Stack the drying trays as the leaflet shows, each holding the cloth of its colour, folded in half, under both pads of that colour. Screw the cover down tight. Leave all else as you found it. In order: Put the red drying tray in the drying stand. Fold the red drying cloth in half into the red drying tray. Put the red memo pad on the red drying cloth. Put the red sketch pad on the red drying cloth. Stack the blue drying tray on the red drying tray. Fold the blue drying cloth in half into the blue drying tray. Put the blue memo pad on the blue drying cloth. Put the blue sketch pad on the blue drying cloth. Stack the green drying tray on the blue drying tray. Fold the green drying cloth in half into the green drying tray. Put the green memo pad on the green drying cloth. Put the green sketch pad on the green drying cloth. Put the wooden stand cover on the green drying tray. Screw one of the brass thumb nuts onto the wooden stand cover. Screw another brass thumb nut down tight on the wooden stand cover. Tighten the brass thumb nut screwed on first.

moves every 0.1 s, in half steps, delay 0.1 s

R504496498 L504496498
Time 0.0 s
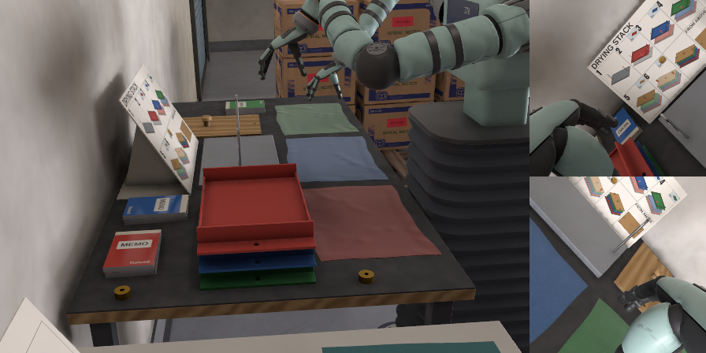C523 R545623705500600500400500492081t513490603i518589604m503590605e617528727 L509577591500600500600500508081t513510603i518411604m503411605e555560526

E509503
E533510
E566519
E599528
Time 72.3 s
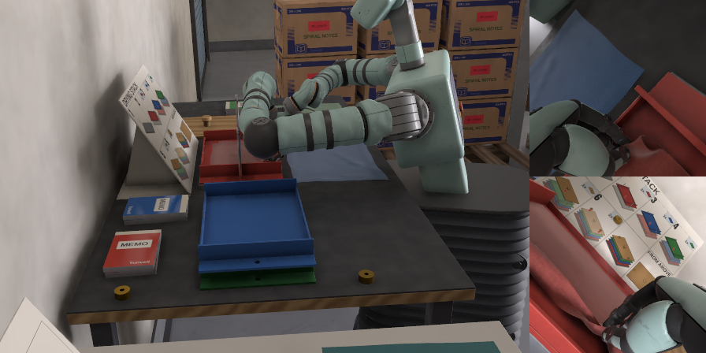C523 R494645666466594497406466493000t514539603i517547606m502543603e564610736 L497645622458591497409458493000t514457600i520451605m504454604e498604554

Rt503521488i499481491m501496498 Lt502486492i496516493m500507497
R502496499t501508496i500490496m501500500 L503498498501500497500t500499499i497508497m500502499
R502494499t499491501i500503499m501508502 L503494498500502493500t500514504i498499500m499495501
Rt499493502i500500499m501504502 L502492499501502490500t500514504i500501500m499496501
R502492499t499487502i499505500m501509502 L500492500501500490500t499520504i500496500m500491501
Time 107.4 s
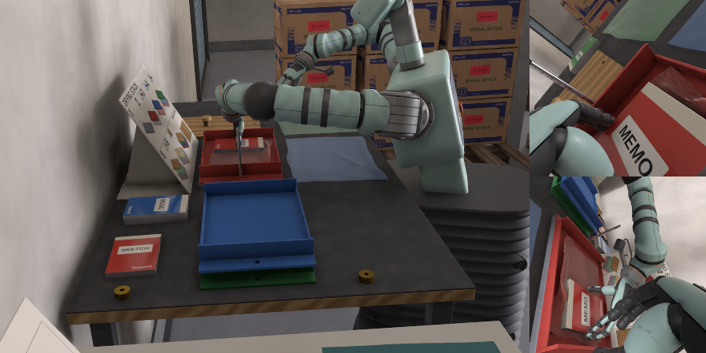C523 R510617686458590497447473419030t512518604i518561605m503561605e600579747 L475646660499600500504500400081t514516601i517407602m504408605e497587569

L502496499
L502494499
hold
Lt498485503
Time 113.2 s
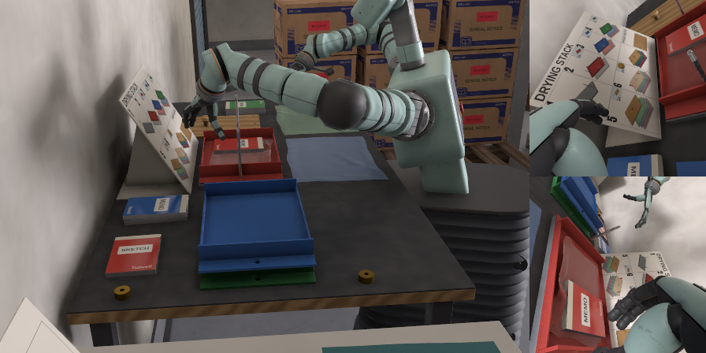C523 R510617685458590497447473419030t512518604i518561605m503561605e600579747 L461605558500600500570500428081t513527594i518395594m503395595e537572499

L463520428500466500500
L460524433500466500500
L459524436498464501500
L459524436498464501500
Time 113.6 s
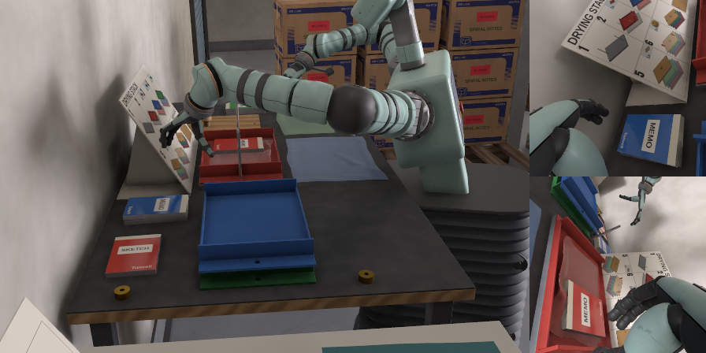C523 R510617685458591497447473419030t512518604i518561605m503561605e600579747 L453610542501600501586500449081t513527594i518395594m503395595e538573498

L459524436498464501500e488498508
L459526436498464501500
L458524439498464501500
L458526439498464501500
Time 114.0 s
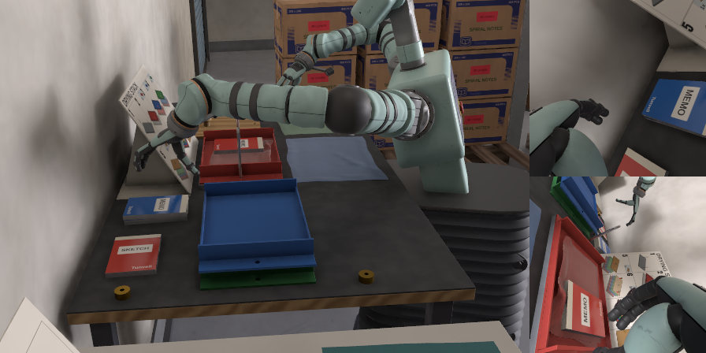C523 R510617685458590497447473419030t512518604i518561605m503561605e600579747 L443617527501600501597499475081t513527594i518395594m503395595e535573499

L460530445499466503500
L463536453499470503500
L466540462498476501500
L469544470498482501500
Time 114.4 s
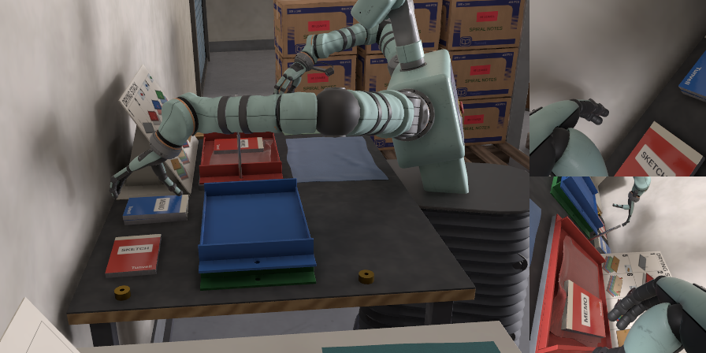C523 R510617685458591497447473419030t512518604i518561605m503561605e600579747 L434625515501600501600499499081t513527594i518395594m503395595e529576502

L473544480498486501500
L479538485498488501500
L485526491498492501500
L492514495501496502500
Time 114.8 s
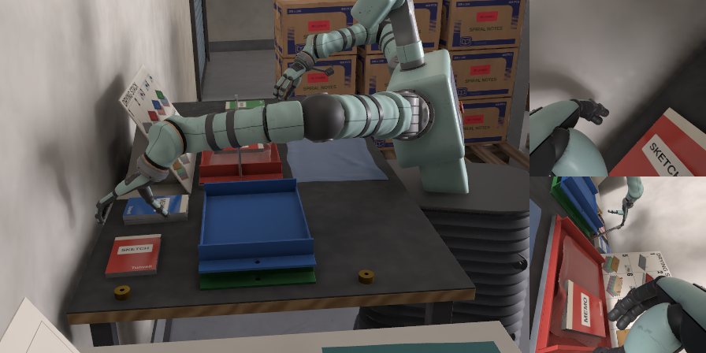C523 R510617685458591497447473419030t512518604i518561605m503561605e600579747 L428634510501600500600499510081t513527594i518395594m503395595e524579506

L499504498501498502500
hold
L501496502
hold
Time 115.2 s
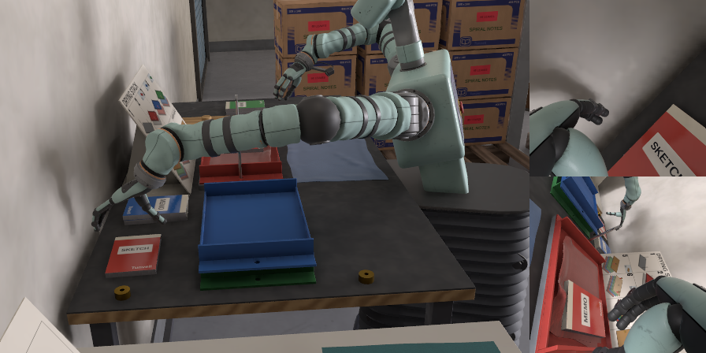C523 R510617685458590497447473419030t512518604i518561605m503561605e600579747 L427636510500600500599500511081t513527594i518395594m503395595e524580506

hold
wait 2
L504496502
L505496504
hold
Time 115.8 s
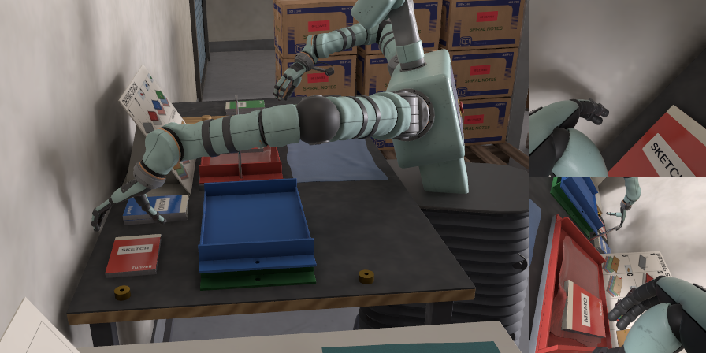C523 R510617685458591497447473419030t512518604i518561605m503561605e600579747 L427636510500600500599500511081t513527594i518395594m503395595e524579506

hold
hold
L503500501t500499500i500501500
L501506502t500498501i500502501m500501501
L501514502t500497501i500504502m500501500
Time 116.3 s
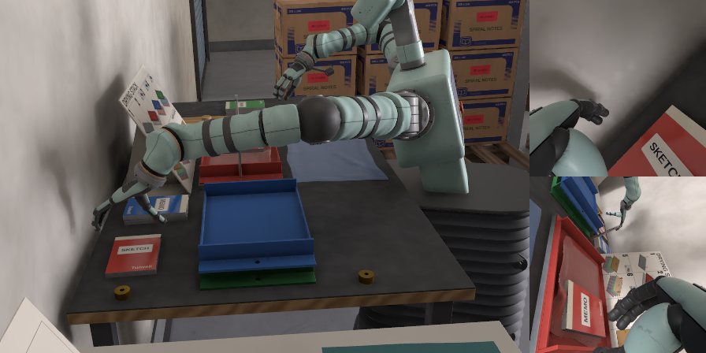C523 R510617685458591497447473419030t512518604i518561605m503561605e600579747 L427636510500600500599500511081t513526594i518396594m503395595e523580506

L503522501t500499501i500502502m500502502e491504508
L503526501t500499500i500501500m500501500
L503530501t500496503i500503501m500502501
L503534501t500498502i500501501m500502502
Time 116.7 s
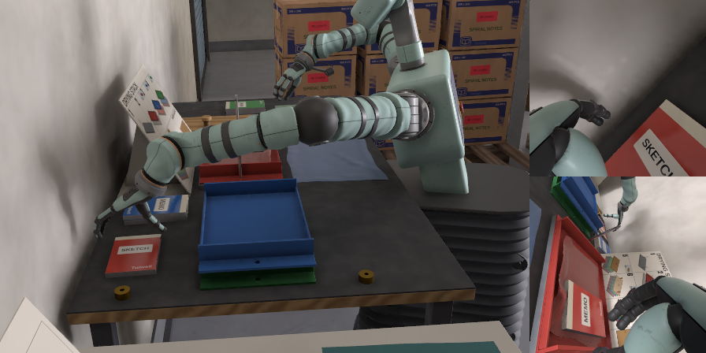C523 R510617685458591497447473419030t512518604i518561605m503561605e600579747 L427642510500600500599500511081t513525595i518398596m503397596e522581507

L503532501t500499501i500502502m500501501
L503528501t500495502i500505503m500503501
L501524502t500501499i501500500m500501500
L503516501t500501499i500498499
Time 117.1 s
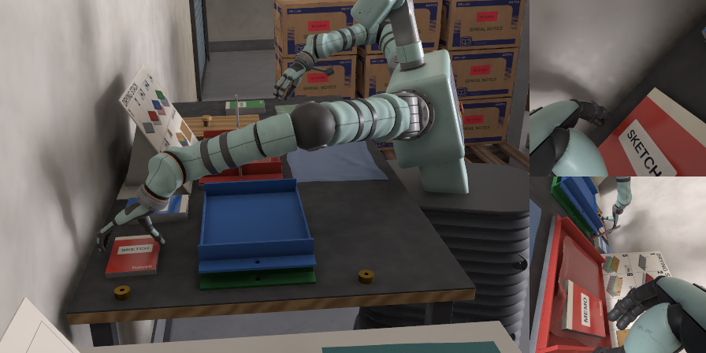C523 R510617685458591497447473419030t512518604i518561605m503561605e600579747 L427650510500600500599500511081t513520598i518402599m503399598e521584507

L503508501m500499500
hold
hold
hold
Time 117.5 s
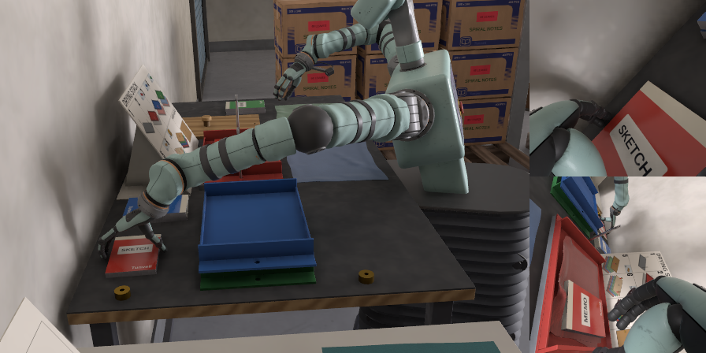C523 R510617685458591497447473419030t512518604i518561605m503561605e600579747 L427652510500600500599500511081t513522596i518399597m503399598e521584507

Lt500496503i500506504m500505504
Lt500489507i500511507m500510507
Li500513507m500512507
Lt500492504i500508504m500511504
Lt500499499i500506502m500499499
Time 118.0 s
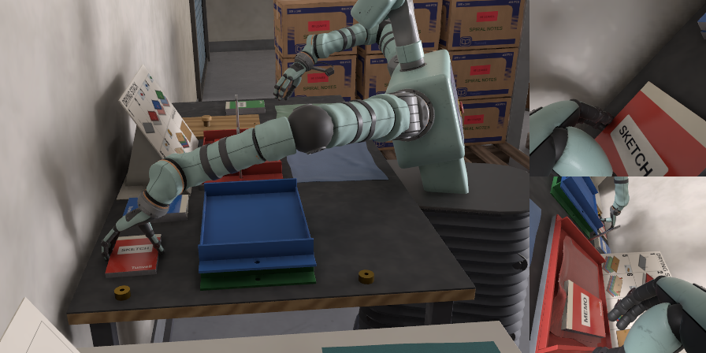C523 R510617685458590497447473419030t512518604i518561605m503561605e600579747 L427652510500600500599500511081t513517601i518406602m504407604e521584507

Lt500493501i500509502m500500498
Lt501487503i500512503m500502499
Lm500504500
hold
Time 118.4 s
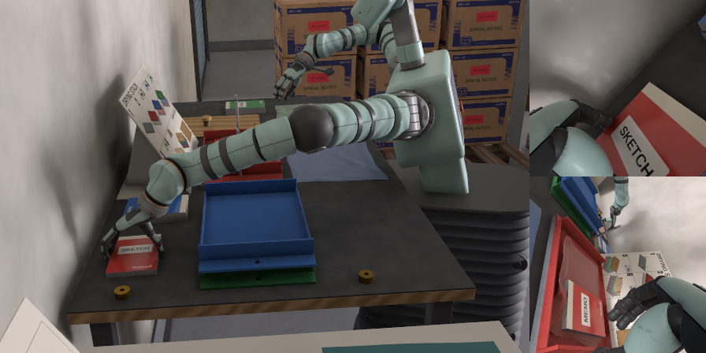C523 R510617685458590497447473419030t512518604i518561605m503561605e600579747 L427652510499600500599501511081t513516600i518407602m504407603e521584507

L503500501499498498500t500489503
hold
hold
L503496501
L503492501
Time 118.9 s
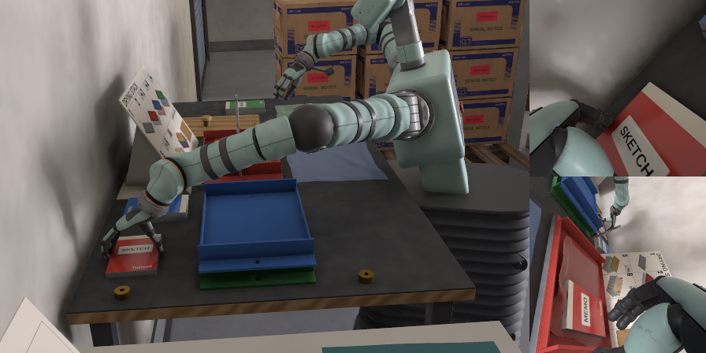C523 R510617686458590497447473419030t512518604i518561605m503561605e600579747 L427652510500600500599500512081t513516600i518407602m504407603e521584507

L503482501
L503472501
L506462501500502500500
L509454503500504500500t500489503i500511503m500507503
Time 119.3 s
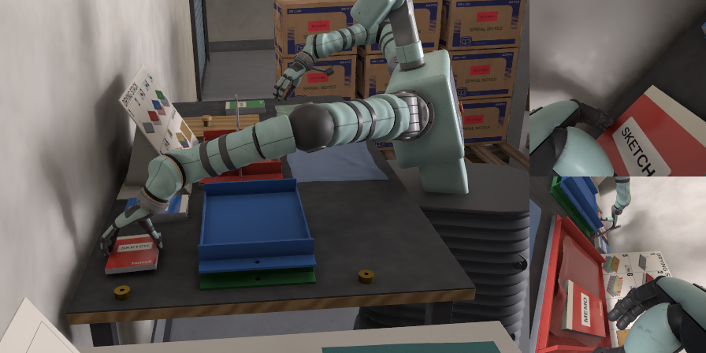C523 R510617685458591497447473419030t512518604i518561605m503561605e600579747 L427648510500600500599500511081t513510602i518416606m504409603e522582507

L514448507500508500500t500491501i500506501
L518442510500510500500t500508498i500493498m500497500
L514462507t499506500m500500501
L507484503m500501500
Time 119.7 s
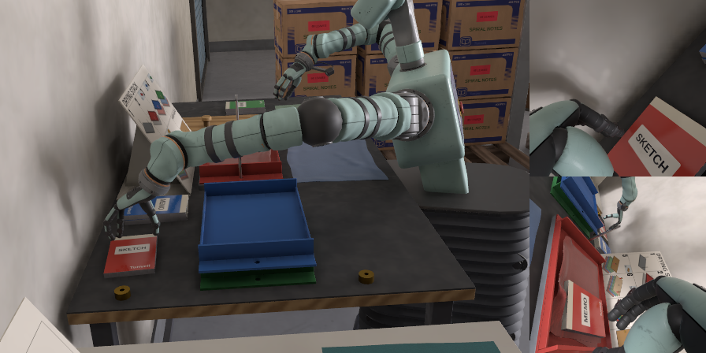C523 R510617685458591497447473419030t512518604i518561605m503561605e600579747 L430637512500600500600500506077t513507603i517422607m504412605e526579504

hold
Lt500497501
Lt500495501i500499499m500501500
Lt500492502i500501500m500503500
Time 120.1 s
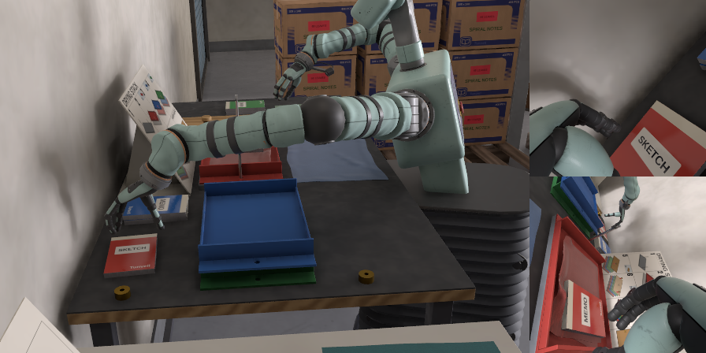C523 R510617685458591497447473419030t512518604i518561605m503561605e600579747 L430637512500600500600500506080t513508604i517418606m504414605e526579504

L503498501t500496501i500499500m500501500
L500500500500498500500t500501500i500495499m500499500
L497504499t500510496i501487495m500491498
L494508499500496500500t500509497i500492497m500497500
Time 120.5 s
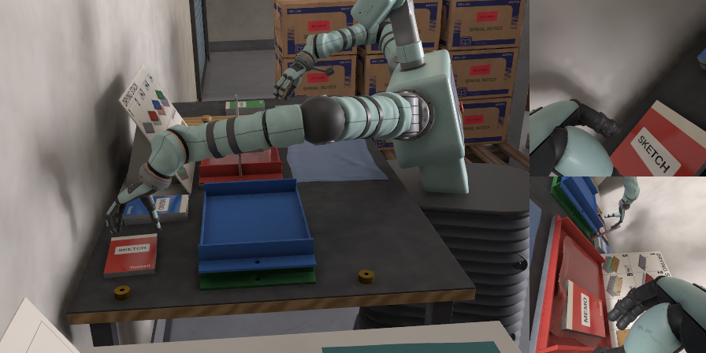C523 R510617685458590497447473419030t512518604i518561605m503561605e600579747 L430637512500600500600500507077t513505605i517417606m504414605e525579505

L493508497500494500500t500508497i500492497m500494499
L492508495
L492510498499496503500t500507496i500488494m500491495
L493512500499494503500t500506497i500495497m500498499
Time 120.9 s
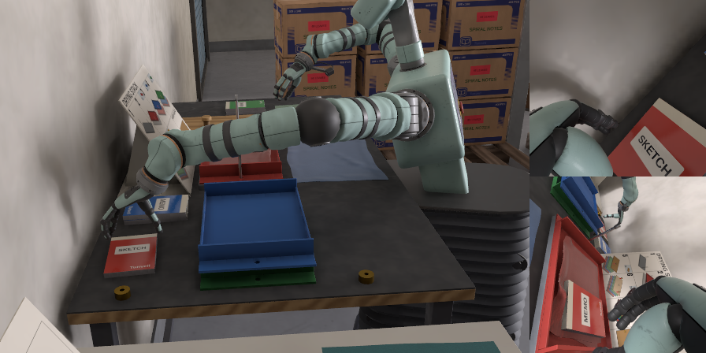C523 R510617685458591497447473419030t512518604i518561605m503561605e600579747 L428640511500600500600500510081t513514602i517410604m504407604e523581506

L496516498500494500500t500505497i500491495m500495497
L499520498t500503498i501493496
L498524501500498500500t499505497i500491494m500493495
L500526500i500493494
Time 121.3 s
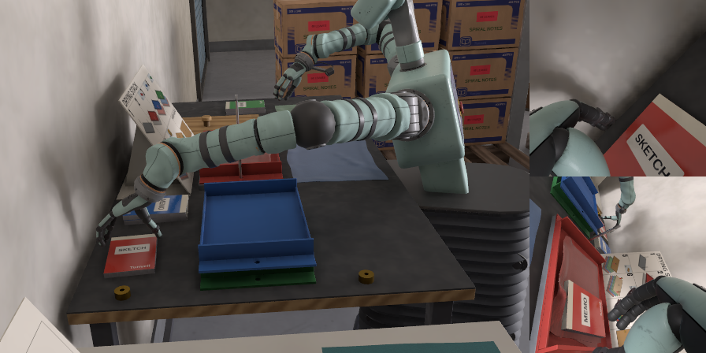C523 R510617685458591497447473419030t512518604i518561605m503561605e600579747 L426645511500600500599500513081t513520598i518403601m504401600e521583508

L500528500500498500500t500503498i500494495
L500526500
L502520499i500499499
L503510501
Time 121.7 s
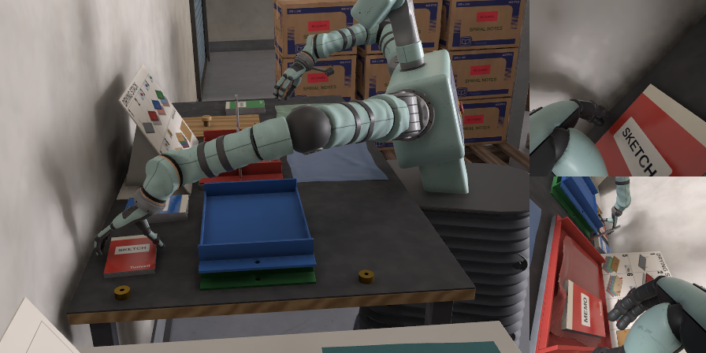C523 R510617685458591497447473419030t512518604i518561605m503561605e600579747 L426652510500600500599500514081t513524596i518397596m503397597e519586508

hold
L503498501
hold
hold
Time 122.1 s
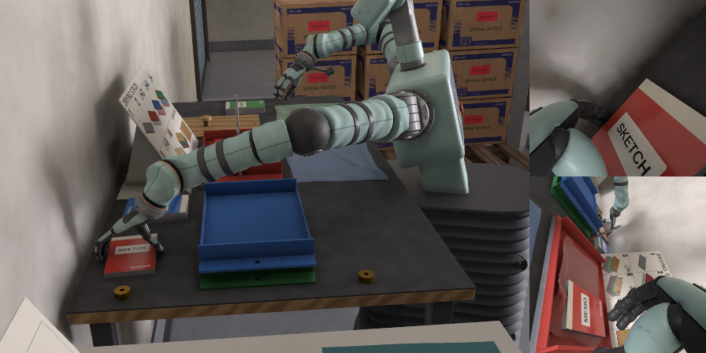C523 R510617685458591497447473419030t512518604i518561605m503561605e600579747 L426653510500600500599500514081t513524596i518398596m503397597e519586509

Lt500498501i500503502m500502501
Lt500492504i500509505m500508505
Lt500488507i500513508m500512508
Li500512507m500511507
L503498501500498500500t500501500i500506503m500513504
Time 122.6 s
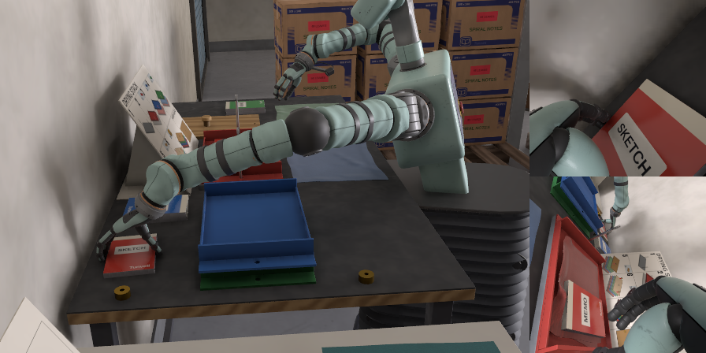C523 R510617685458590497447473419030t512518604i518561605m503561605e600579747 L425652510500600500599500514081t512518600i518405602m503403603e519586508

Lt500500499i500507502m500502499
Lt501498499i500505501m500500498
Lt501492503i500510504m500507503
Lt500487505
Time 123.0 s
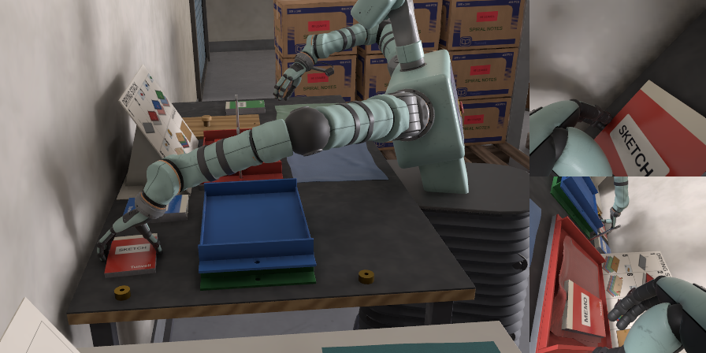C523 R510617685458591497447473419030t512518604i518561605m503561605e600579747 L425653510499600500599501515081t513519599i518407603m504404602e519586508

Lt500487505i499511504
Lt500486504i499512504
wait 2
L503500501
L503496501t500486504i500514504m500507501
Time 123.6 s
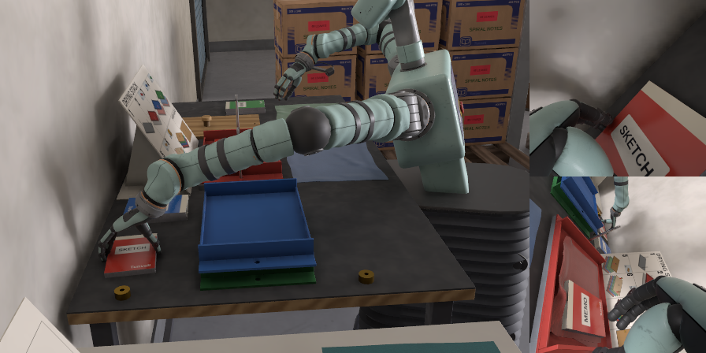C523 R510617686458590497447473419030t512518604i518561605m503561605e600579747 L425652510499600500599501515081t513517600i518407603m503406604e519586508

L503490501t500485504i500515505
L504484500t500485504i499517505
L504476500t500483504
L503474501t500482504i499518505
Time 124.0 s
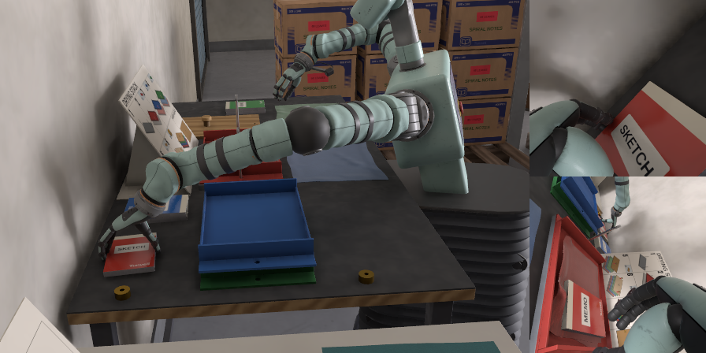C523 R510617685458591497447473419030t512518604i518561605m503561605e600579747 L425651510500600500599500515081t513516600i518407603m503408604e520585508

L504480502t500481504i499519505m500506501
L503488501
L503492501t500479504i499521505m501507501
hold
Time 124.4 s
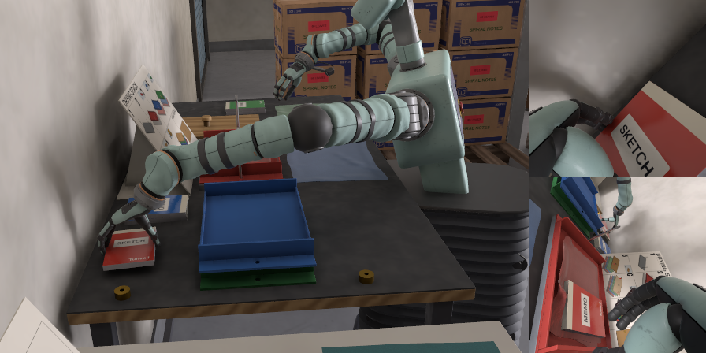C523 R510617685458591497447473419030t512518604i518561605m503561605e600579747 L425648510500600500599500515081t513516601i518407603m503408604e520584508

Lt500477504i499522505m501508501
Lt500476504i499523505m500508501
Lt500474504i499524505
L504490502500502500500
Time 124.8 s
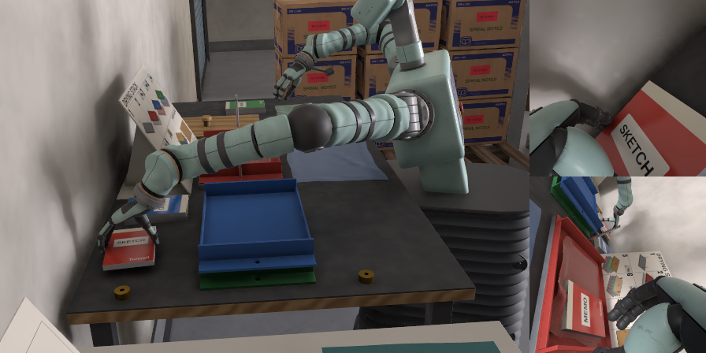C523 R510617685458591497447473419030t512518604i518561605m503561605e600579747 L426648510500600500599500515081t513515601i518407603m504408604e520584508

L507484503t500473504i499525505m500509501
L510478505500504500500
L514470507500508500500
L517460508501508502500
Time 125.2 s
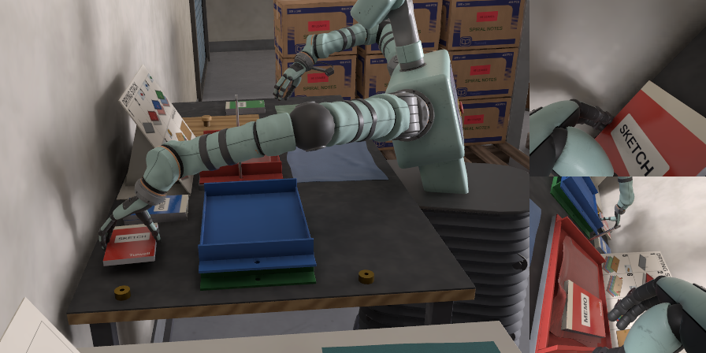C523 R510617685458591497447473419030t512518604i518561605m503561605e600579747 L427644511500600500599500511081t513515601i518407602m504407604e522582506

L520452509501510502500
L523448509500512500500
L524442511500512500500
L526440512500512500500
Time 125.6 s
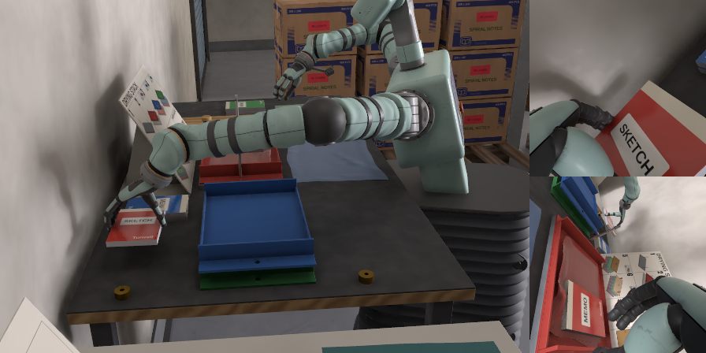C523 R510617685458591497447473419030t512518604i518561605m503561605e600579747 L431633513500600500600500503081t513514602i518406602m503407604e528579503

L526440512500514500500
L525442513500514500500t498475503
L526442514500514500500
L526448519499516498500
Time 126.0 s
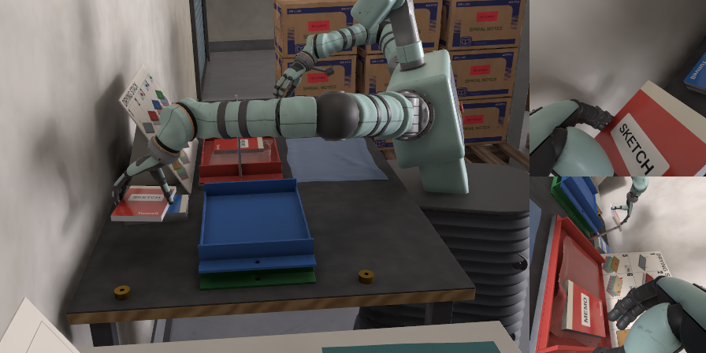C523 R510617685458591497447473419030t512518604i518561605m503561605e600579747 L437621516499600500600501492081t513514602i518406602m503406604e533576500

L527452523500516500500
L528458529500518500500
L530464535502522499500
L531472542502524499500
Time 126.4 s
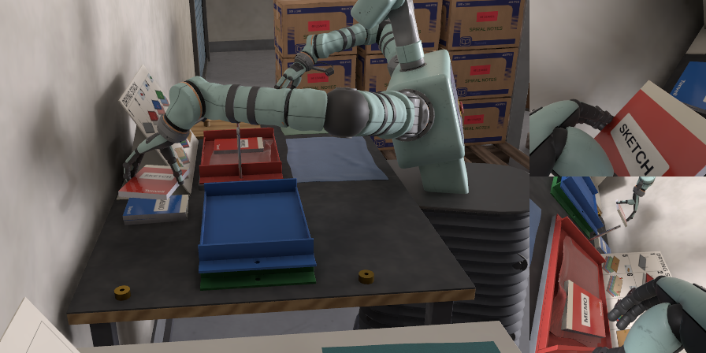C523 R510617685458591497447473419030t512518604i518561605m503561605e600579747 L442613522500600500598500478081t513514602i518406602m503406604e536574498

L532476546500526500500
L532480550500526500500
L535480554500526500500i499528506m501510501
L535482554500528500500
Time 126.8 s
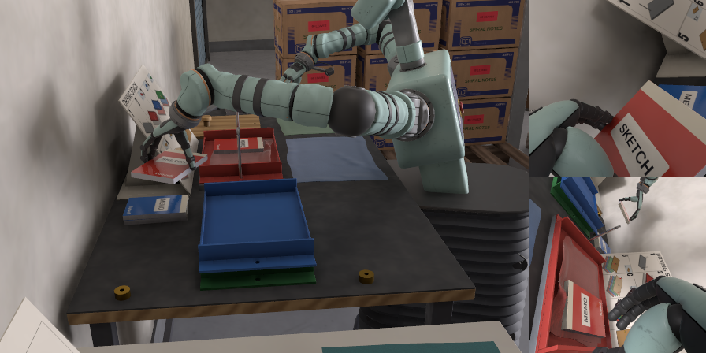C523 R510617685458591497447473419030t512518604i518561605m503561605e600579747 L449609533499600500591501459081t513514602i518406602m504406604e539573497

L535482554502528499500
L535482554502528499500
L534482552500526500500
L532482553500526500500
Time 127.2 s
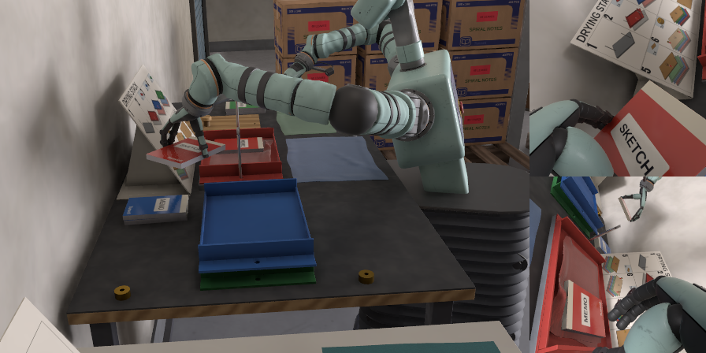C523 R510617685458591497447473419030t512518604i518561605m503561605e600579747 L456606545499600500581501441081t512514602i518406602m504406603e539573497

L533482555501528497500
L532484558501528497500e486490511
L529486560500526500500
L527486564500526500500t500476503i498529506m500510502
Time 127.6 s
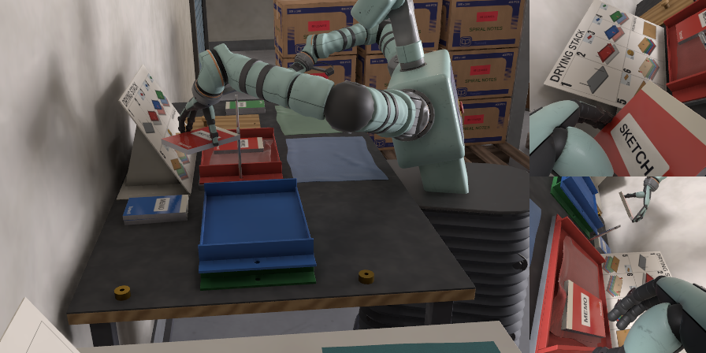C523 R510617685458591497447473419030t512518604i518561605m503561605e600579747 L462603558500600500566500425081t512514602i518406602m504406603e537571499

L524490568502526499500
L523492573502524499500
L520494575500524500500
L519496578500524500500
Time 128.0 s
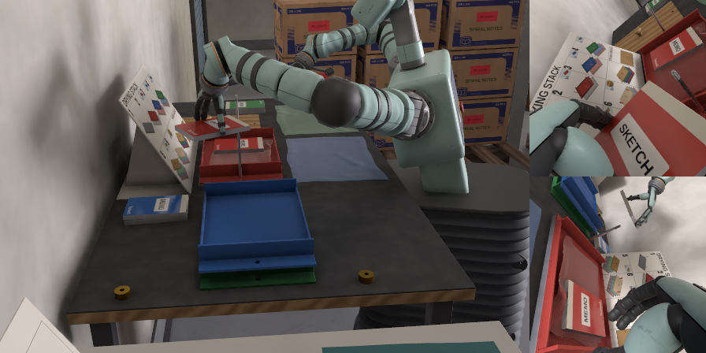C523 R510617685458591497447473419030t512518604i518561605m503561605e600579747 L467602574500600499551500414081t513514602i518406602m504406604e530570504

L519496581501524502500e460490538
L517496582501524502500e459488543
L516496580502524499500e456492547
L518496579502524499500
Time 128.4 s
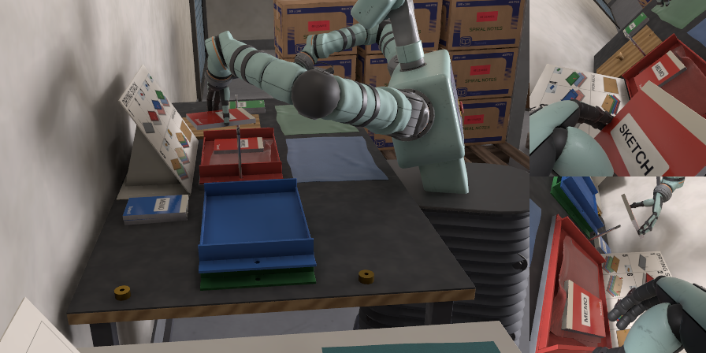C523 R510617686458591497447473419030t512518604i518561605m503561605e600579747 L470602592500600500534500406081t513514602i518406602m504406604e521568513

L518496579500524500500t500477503i499530506
L515498576501522502500
L514502574501520502500
L514508570500518500500
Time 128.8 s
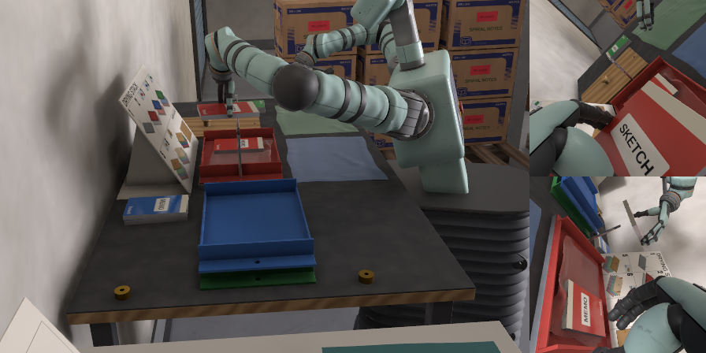C523 R510617686458591497447473419030t512518604i518561605m503561605e600579747 L473602609500600500517500402081t513514602i518406602m504406604e513567524

L512512566502516499500
L509516558503512501500e474506548
L507520552501510502500e479504545
L506526543501508502500
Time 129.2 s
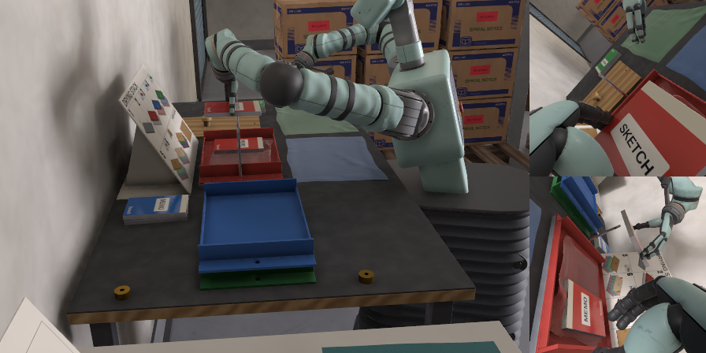C523 R510617686458591497447473420030t512518604i518561605m503561605e600579747 L475607623500600500507500400081t513514602i518406602m504406604e507568535

L505532537500504500500i499531506
L503538527500504500500
L503542519
L502546511
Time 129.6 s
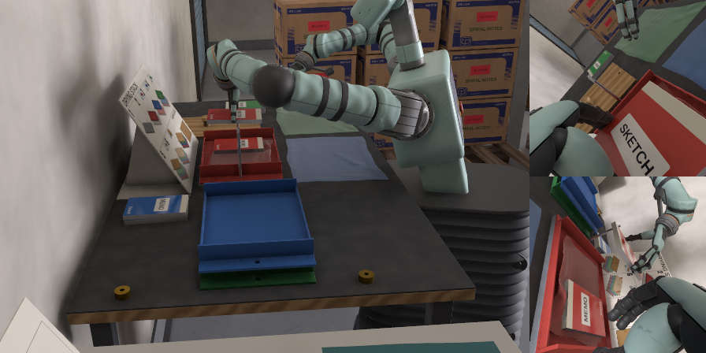C523 R510617686458591497447473420030t512518604i518561605m503561605e600579747 L475616630500600500504500400081t513514602i518406602m504406604e504572540

L503548505
L503550501
L502550499
L503546498
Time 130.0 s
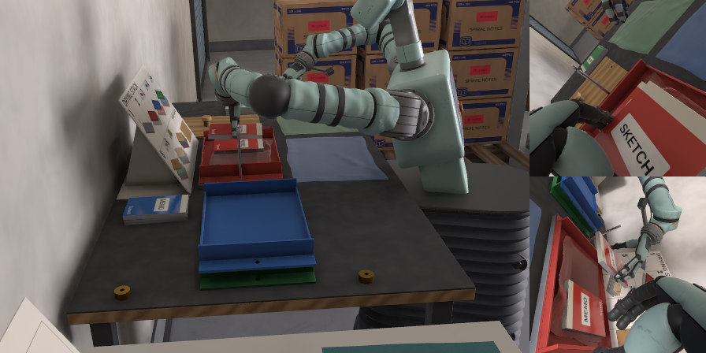C523 R510617686458590497447473420030t512518604i518561605m503561605e600579747 L475628631500600500504500400081t513514602i518406602m504406604e502578540

L503540498i498532506m500509501
L502534499e496514505
L502526499
L501516497
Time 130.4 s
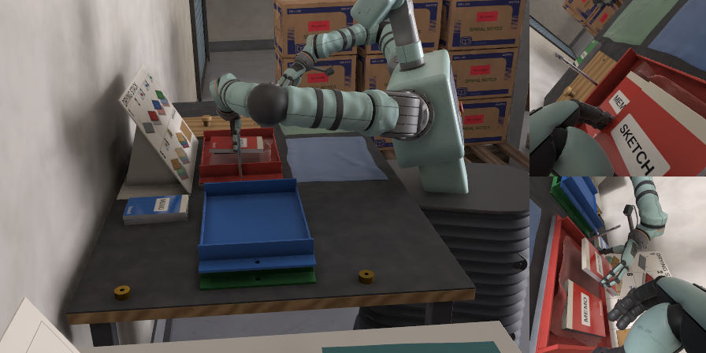C523 R510617686458590497447473420030t512518604i518561605m503561605e600579747 L475636631500600500504500400081t513514602i518406602m504406604e501581541

L502510496
hold
L502498499
hold
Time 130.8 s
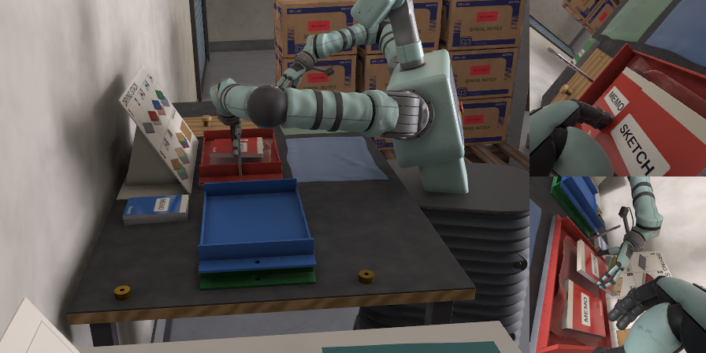C523 R510617686458590497447473419030t512518604i518561605m503561605e600579747 L475638631500600500504500400081t513514602i518406602m504406604e501582540

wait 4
L502496496
hold
hold
Lt499478503i499533506m501509501
hold
